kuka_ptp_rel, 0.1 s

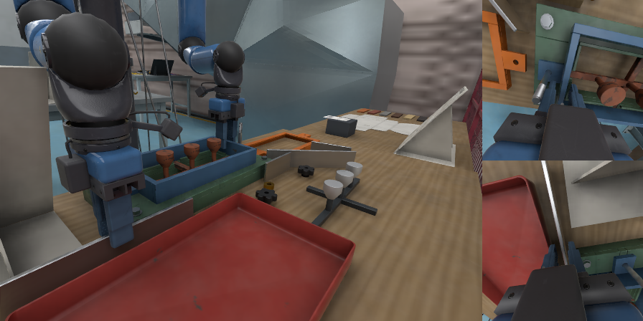R joints 16 6 83 0 -89 79, 458 -322 59, 0 0 -100, -100 8 0, 24. L joints -29 -9 102 0 -93 24, 343 72 73, 0 0 -100, -8 -100 0, 28. Torso joints 816. Base. Camera 754 -464 279, -52 78 -36, 82 57 5

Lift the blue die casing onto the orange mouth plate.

R: PTP_REL {A1 -0.27, A2 -0.26, A3 1.89, A4 0.00, A5 -1.60, A6 -0.98}
R: GRIP(27.8)
